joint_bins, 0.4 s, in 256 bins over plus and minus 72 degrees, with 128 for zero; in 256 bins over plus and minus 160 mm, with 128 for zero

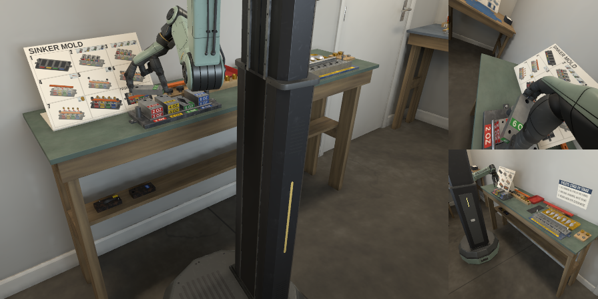R joints 100 1 109 36 -94 -64, 137 -414 988, 1 0 -100, 88 -48 1, 103, tips 19 -7 149, 30 115 150, 8 115 150, -13 52 67. Torso joints 832. Base. Camera 420 806 1420, -38 -79 -49, -90 43 -1

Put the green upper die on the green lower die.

128 128 128 128 129 129 195 128 128 128 128 128 128 128 128 128 128 128 128 128 128 128 109
